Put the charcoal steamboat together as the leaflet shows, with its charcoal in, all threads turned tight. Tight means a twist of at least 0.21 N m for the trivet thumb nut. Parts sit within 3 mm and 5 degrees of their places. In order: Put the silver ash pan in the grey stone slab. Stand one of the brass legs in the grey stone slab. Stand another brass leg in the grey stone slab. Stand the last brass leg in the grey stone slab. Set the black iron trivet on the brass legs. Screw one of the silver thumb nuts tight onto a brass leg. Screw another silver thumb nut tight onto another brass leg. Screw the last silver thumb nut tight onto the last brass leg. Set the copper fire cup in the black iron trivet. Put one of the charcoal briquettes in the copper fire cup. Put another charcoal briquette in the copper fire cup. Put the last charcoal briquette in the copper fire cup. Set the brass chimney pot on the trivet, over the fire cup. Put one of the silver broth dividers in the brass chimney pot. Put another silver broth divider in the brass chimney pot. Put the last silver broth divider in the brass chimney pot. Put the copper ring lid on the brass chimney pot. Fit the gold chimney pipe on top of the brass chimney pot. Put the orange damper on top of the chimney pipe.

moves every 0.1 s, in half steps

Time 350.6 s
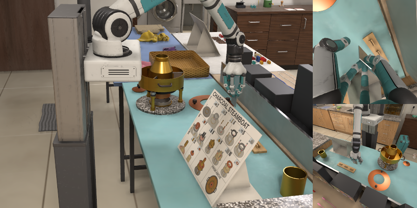C523 R592666681505598483522483404047t500432647i508498646m508511649r492510649l493498645e527534650

R416428565498490501500
R415432567501490502500
R413436568501490502500
R411438569498490501500
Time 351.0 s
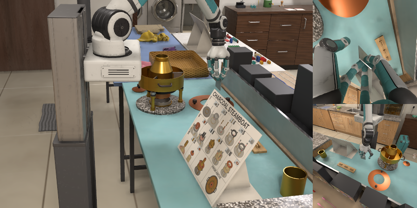C523 R575651696507598483529482406047t500432647i508498646m508511649r492510649l493498645e514522655

R410440569498488501500
R410442571500488500500
R410444571501488502500
R410446571499488503500
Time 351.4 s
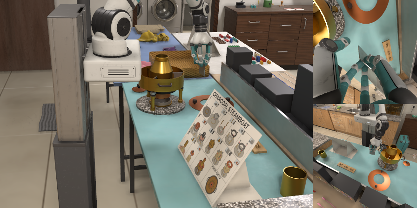C523 R556639711508598483538481409047t500432647i508498646m508511649r492510649l493498645e501514658

R409448572498486501500
R407452573498486501500
R405454574500486500500
R405458574500486500500
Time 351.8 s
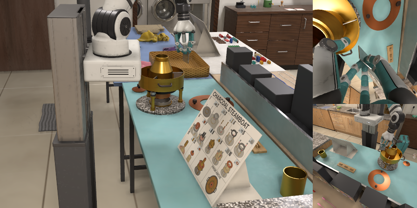C523 R539630725510598482545480413047t500432647i508498646m508511649r492510649l493498645e490512662

R406460575498488501500
R404466576499488503500
R402474577499488503500
R401482575498488501500
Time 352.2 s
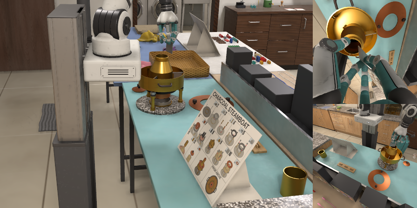C523 R516622744511598482555479419047t500432647i508498646m508511649r492510649l493498645e481514668

R405498574500488500500
R411520569500490500500
R432550551500494500500
R455574533
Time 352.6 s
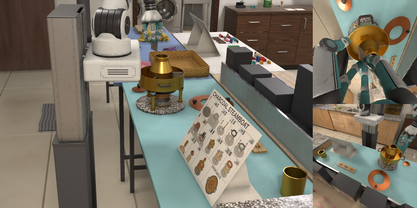C523 R498627759513598482560478423047t500432647i508498646m508511649r492510649l493498645e474523678

R478586515
R493584503
R499566498
R501544497
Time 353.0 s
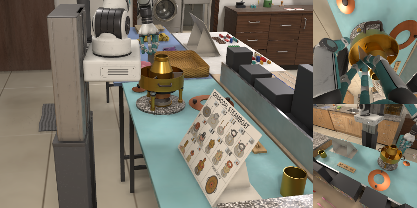C523 R495644761513598482560478423047t500432647i508498646m508511649r492510649l493498645e473532684

R501520497
hold
hold
hold
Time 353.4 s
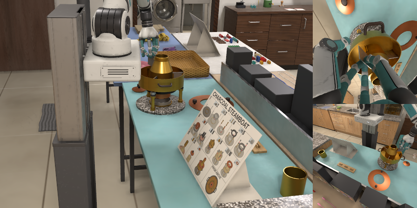C523 R495647761513598483560479423047t500432647i508498646m508511649r492510649l493498645e473533685

hold
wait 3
R500496496
hold
R501498497
